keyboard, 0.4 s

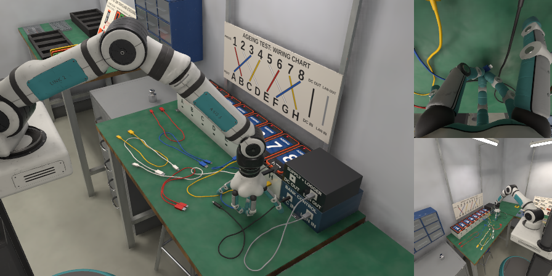R 114 828 821, 0 100 0, -39 0 -92, 2, tips 0 -8 143, 98 -32 141, 6 8 145, -6 7 144, -103 -33 138. Base. Camera 861, -1 57 82, 100 1 0

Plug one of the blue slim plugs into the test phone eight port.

> a5 r29 w2 q16 x2 thumb 0 -2 2 index -5 1 2 middle 1 1 1 ring -1 1 2 little 3 1 2
